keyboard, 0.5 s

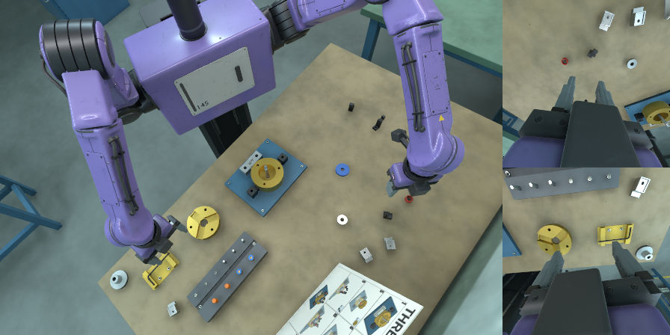R -340 767 145, -1 100 0, -61 0 -79, 94. L 270 754 264, 0 100 0, -99 0 -12, 41. Base. Camera 898, -14 90 42, 99 15 0

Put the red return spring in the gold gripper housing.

L> d54 f78 w11 e3
